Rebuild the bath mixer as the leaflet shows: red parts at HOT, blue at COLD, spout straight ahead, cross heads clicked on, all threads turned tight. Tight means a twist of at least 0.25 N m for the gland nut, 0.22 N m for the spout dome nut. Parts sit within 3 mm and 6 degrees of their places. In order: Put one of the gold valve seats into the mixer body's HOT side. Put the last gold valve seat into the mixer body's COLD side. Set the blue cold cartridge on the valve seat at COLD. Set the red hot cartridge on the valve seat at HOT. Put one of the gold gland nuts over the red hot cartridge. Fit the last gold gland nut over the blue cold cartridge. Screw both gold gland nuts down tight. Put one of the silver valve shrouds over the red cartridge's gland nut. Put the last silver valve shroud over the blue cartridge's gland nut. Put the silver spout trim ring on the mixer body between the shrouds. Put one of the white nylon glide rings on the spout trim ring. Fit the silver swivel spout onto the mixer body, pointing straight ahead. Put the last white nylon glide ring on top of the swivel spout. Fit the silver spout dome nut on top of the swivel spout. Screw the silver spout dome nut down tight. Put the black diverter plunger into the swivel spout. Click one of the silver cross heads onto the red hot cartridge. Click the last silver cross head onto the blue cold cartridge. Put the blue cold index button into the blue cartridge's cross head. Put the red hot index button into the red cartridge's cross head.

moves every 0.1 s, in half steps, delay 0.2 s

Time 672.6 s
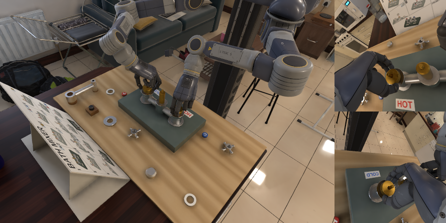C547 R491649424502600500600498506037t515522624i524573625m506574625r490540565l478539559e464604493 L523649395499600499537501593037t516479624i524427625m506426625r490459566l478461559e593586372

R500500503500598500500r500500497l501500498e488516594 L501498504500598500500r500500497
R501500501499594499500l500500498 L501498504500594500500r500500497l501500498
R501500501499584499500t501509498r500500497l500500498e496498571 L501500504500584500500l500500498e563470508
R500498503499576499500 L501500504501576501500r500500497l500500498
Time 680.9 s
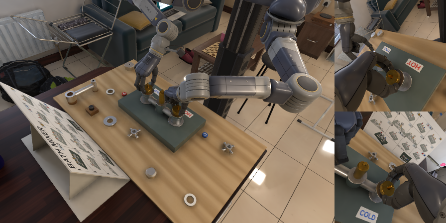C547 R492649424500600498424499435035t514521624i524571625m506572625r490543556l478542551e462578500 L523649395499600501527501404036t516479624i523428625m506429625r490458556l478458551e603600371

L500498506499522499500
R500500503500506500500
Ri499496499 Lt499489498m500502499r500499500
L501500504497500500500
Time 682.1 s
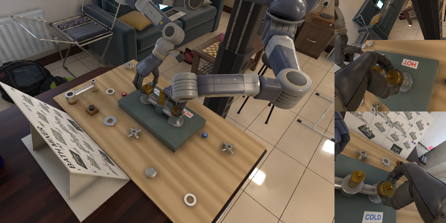C547 R491650424499600499419498442041t514518625i524574625m506574625r490543556l478542551e463579497 L523650395500600500518500402042t516483624i523425625m506426625r490458556l478458551e600598371

R503498503499416499500r500500504l501498505 L501498501500416500500t500499500i500499500m500499500r500501502l500501501
R499498501499426499500m501501500r500499504l500499503 L500500500501426501500t499499500r500502503l500500503e547454501
R500498500497436500500r500497505l501498505e498508537 L501500499500436503500m500499500r500501506l500501504
R500498500497442500500r500497504l500499504 L503500500499442501500t499500500
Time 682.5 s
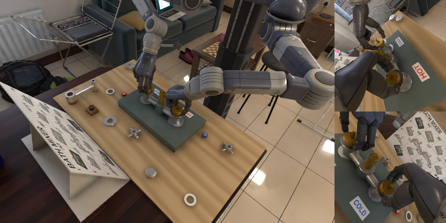C547 R492650424499600499475499403045t514516624i524576625m506576625r490542558l478541553e461574516 L523649395500600500577500437044t517484624i523424625m506425625r490459557l478459552e618595370

R500498500499442499500r500499505e492552518 L503498503500442500500t499500500m501499500r500500503l501503504e500430506
R500498500499440499500l500500502e491590516 L503498503500440500500r500500502l501502503
R501498501500438500500r500500502e494612503 L501500504501440501500r500500502l501501503e489472502
R501498501499438501500r500500501l501500501e502606485 L501500504501440501500r500500502
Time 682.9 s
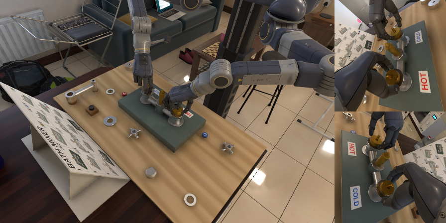C547 R491649424500600499521499402045t514516624i524576625m506577625r490540564l478539558e460579522 L523649395499600499598501478044t516483624i523424625m506424625r490460562l478460556e622580371

R503500500499434501500 L503498500500434500500r500500502
R503500500500428500500 L503498500500428500500l500500501
R501498501501422501500 L500498500500422503500r500500501
R501500501500410503500 L500498500499410501500
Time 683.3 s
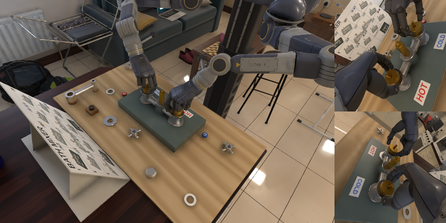C547 R491649424501600498563498423045t514516624i524576625m506577625r490540566l479539559e460600520 L523649395500600499597501524044t515483624i523424625m507423625r490460565l479461559e619577371

R501500501499400501500e512492400 L501500501500398500500e389520503
R500500500500410500500e515472406 L500500503500408500500
R500498500501428501500 L500498503499428499500
R504498502501458501500 L503498503499456499500
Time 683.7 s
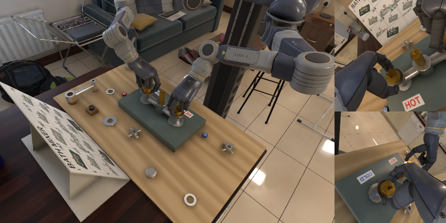C547 R491649424502600499598498479045t514516624i524576625m506577625r490540566l479539559e462602503 L523649395498600499561502579044t515483624i523424625m507423625r490460566l479461560e602582371

R504498502
hold
hold
Rt501504500i500497500m500497500 Lt500497500i500503500m500503500
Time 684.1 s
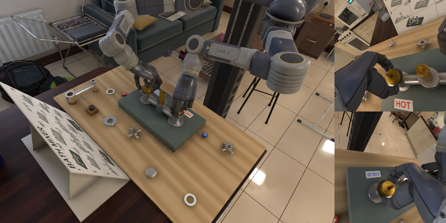C547 R491649424502600500599498513045t514516624i524576625m506577625r490540566l479539559e464599492 L523649395499600498530502595044t515483624i523424625m507423625r490460566l479461560e591585373

R500500500499502501500t501505500i500495500m500495500 L501500501501502499500t500495500i500505500m500505500
R501500501499504501500t500505500 L501500501501504499500
R503498503500504500500t500505500i499500500m499500500 L501500501500504500500t500496500i500499500m500499500
R501498501500504500500t500504500i500501500m500501500 L503500503500504500500t499501500i500501500m499500500
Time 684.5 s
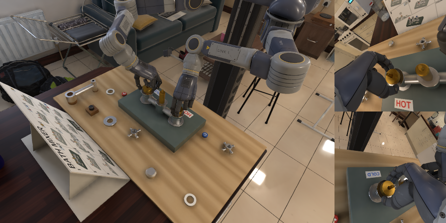C547 R491649424502600500599498512040t515519624i524574625m506575625r490540566l479539559e464599493 L523649395499600498531502595040t515481624i523425625m507425625r490460566l479461560e591584373

R501498501500508500500i500498500m500498500 L503498503500508500500t500497499i500503499m500503499
R501500501500528500500t501506498i500495499m500495499r500500498l500500498e493498525 L501498501500528500500t500493499i500506499m500506499r500500497l501499498e530488495
R503500503500554500500t501510498i499492499m500493498r500500497 L503500503500554500500t501489498i500507499m500507498
R501498504500580500500l500500497e484508578 L504500504500580500500m500505499r500500497l501500497e590484489
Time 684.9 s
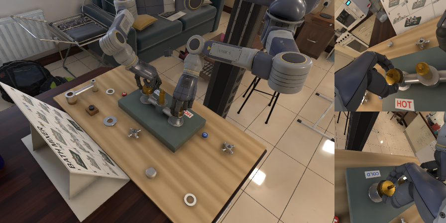C547 R491649424502600500600498508038t515522625i524574625m506575625r490540566l479539559e463599494 L523649395500600498534502594038t515479624i524426625m506426625r490460566l479461560e592584373

R503498503500596500500t502510498m500494499r500500497 L504500504500598500500t500494499i499503500m500504499r500500497l500500497
R501498501500594500500r500500497l501501498e491494583 L504500504500594500500t500493499i499505499e595482501
R501498501499584499500t502511498r500500497l501501498 L503500506501584501500t500492499m500506499r500500497l500500498e566466508
R501498501497576500500r500500497l500501498e496464555 L503500506501576501500t500491498i500507499r500499497l501499498
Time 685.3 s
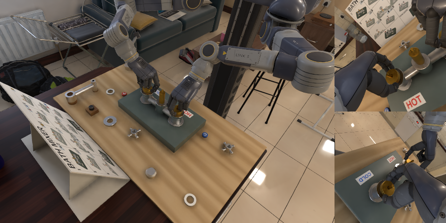C547 R491649424501600500589499454035t514522624i524572625m506573625r490540563l479539556e460600509 L523649395500600498579501561035t516477624i524427625m506427625r490460562l479461556e609581370

R500498503499566501500e497448535 L503500503501566501500l501499498
R500500503500560500500m500496499r500501497l500500498e499442517 L503500503501560501500m500507498r500499497l500499498e512490505
R500500500500558500500 L501500501500556500500l500500498e513530496
R500500500500558500500l500501498e505430493 L501500501501556499500t502491498i499505499r500499498l500499498e513580488
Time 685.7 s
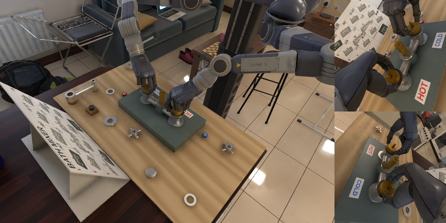C547 R491649424500600499550499413035t515522624i524572625m506572625r491540559l479541554e459592522 L523649395499600498600501508035t514477624i524427625m506426625r490459559l479460554e620574372

R501500501500558500500r499501499 L503500503501560499500t501494499i499503499m500504499l500499499
R501500501500558500500e504460478 L503500503500560500500r499498499
R501500501499560499500 L501500504500562500500t501492499i499504500m500505499
R501500501499570499500r500501499l500500499 L501500504500570500500t501494499i500503500m501504499
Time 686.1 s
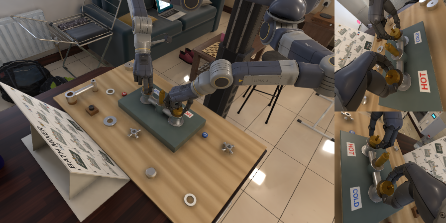C547 R491649424500600499508499400035t515522624i524572625m506572625r490541557l478541552e460578521 L523649395499600500594501466035t515478624i524428625m506427625r490458556l479459551e623585371

R500500500500580500500e499518439 L501500504500580500500t501492499i500503500
R500500500500590500500 L501500501499588499500t502490498i500503499m501504499
R499500499500600500500e513518397 L500500500497598500500t500488498m500505499e404502503
R497500500500598500500 L499500501499598499500t499489498
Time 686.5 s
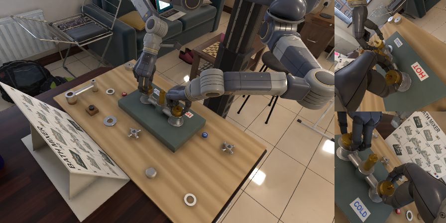C547 R492649424500600499458499409035t515522624i524572625m506572625r490542556l478542551e460579513 L523649395499600501564501423035t516479624i524429625m506428625r490457556l478458551e615596370

R499500501501584501500e525514408 L499500501499584499500
R499500501501562501500 L497500503500560500500
R500498503501532501500t504512498i499496499r500501500 L498498504499530499500t498489498
L498500504497510500500
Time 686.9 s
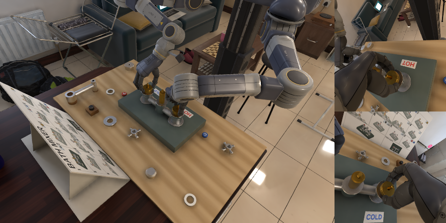C547 R492649424499600498410499457035t514521624i524571625m506571625r490542556l478542551e464583492 L524649395499600501501501400034t517478624i524430625m506428625r490457556l478458551e596597372

hold
Lt496489498
Rt502508499i500498500m500498500 Lt498493499i500501500m500502499
R499500501t500501500i500499500m500499500 L498500504499498499500t500499500i500501500m500501500e496492501
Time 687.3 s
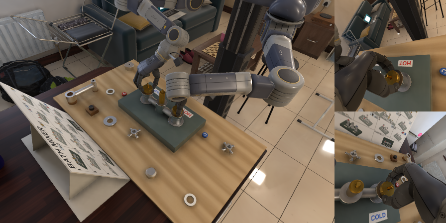C547 R492649424498600499405498470035t515521624i524571625m506571625r490543556l478542551e465584488 L524649395499600502487501401034t517479624i524430625m506428625r490457556l478458551e592597373

R499500501500488500500t500499500i500501500m500501500 L498500504499486499500t500501500i500499500m500499500
R499500501500462500500t500498500i500503500m500503500 L498500504497462500500t500502500i500497500m500497500
R500500503501436499500t500497500i500504500m500504500e478486565 L500500503499436501500t500503500i500495500m500495500e562506488
R501500504500414500500i500504500m500504500 L501500501499412501500
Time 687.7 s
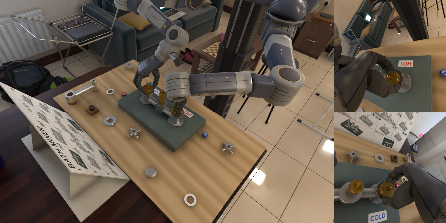C547 R491649423498600499406498466037t514519625i524571625m506571625r490543556l478542551e465583489 L524649395500600502491502400037t518481625i524430625m506428625r490457556l478458551e593596373

R501498504500400500500t499498500e480482609 L501498501500400500500i500498500m500498500e597498494
R503498506500398500500 L501498501500400500500t499500500i500499500r500501502l500501502
R503498506499404499500t500500499r500500503l500499501e500462578 L503498500499406501500i500499501r500502506l500501503e575470500
R501498501499420499500t500501500r500500504l501498505 L501498501500420503500t498500500i500498501r500501505e552450501
